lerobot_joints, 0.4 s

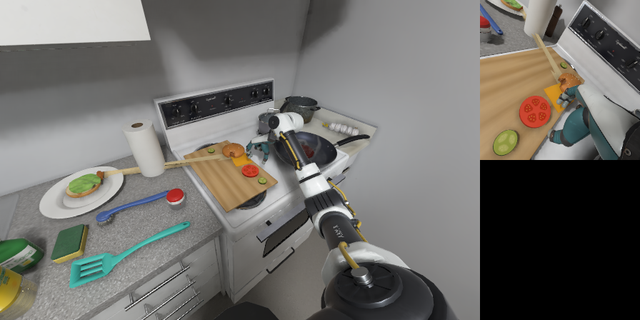R joints 38 43 81 60 -88 -21, 549 -455 72, -2 9 -100, 93 36 1, 54, tips 15 12 124, 23 81 126, 6 82 125, -10 40 66, -22 39 60. Torso joints 354. Base. Head -33 37. Camera 81 -53 552, 65 -43 -63, -54 -84 2
{"j1.pos": 38.5, "j2.pos": 43.2, "j3.pos": 81.2, "j4.pos": 59.5, "j5.pos": -87.5, "j6.pos": -21.2, "grip.pos": 57, "thumb_x.pos": 15.0, "thumb_y.pos": 12.1, "thumb_z.pos": 124.3, "index_x.pos": 23.2, "index_y.pos": 81.2, "index_z.pos": 125.5, "middle_x.pos": 6.2, "middle_y.pos": 82.0, "middle_z.pos": 125.1, "ring_x.pos": -9.8, "ring_y.pos": 40.1, "ring_z.pos": 65.8, "little_x.pos": -21.7, "little_y.pos": 38.9, "little_z.pos": 60.0, "t1.pos": 353.6, "forward.pos": 0.0, "left.pos": 0.0, "turn_left.pos": 0.0, "pan.pos": -33.0, "tilt.pos": 37.0}

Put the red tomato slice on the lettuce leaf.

{"j1.pos": 31.1, "j2.pos": 45.1, "j3.pos": 89.7, "j4.pos": 54.2, "j5.pos": -82.0, "j6.pos": -5.6, "grip.pos": 57, "thumb_x.pos": 15.1, "thumb_y.pos": 12.2, "thumb_z.pos": 124.3, "index_x.pos": 23.2, "index_y.pos": 80.6, "index_z.pos": 125.6, "middle_x.pos": 6.3, "middle_y.pos": 82.1, "middle_z.pos": 125.1, "ring_x.pos": -9.8, "ring_y.pos": 40.2, "ring_z.pos": 65.6, "little_x.pos": -21.6, "little_y.pos": 38.9, "little_z.pos": 60.1, "t1.pos": 353.6, "forward.pos": -0.1, "left.pos": -0.1, "turn_left.pos": 0.0, "pan.pos": -33.0, "tilt.pos": 37.0}
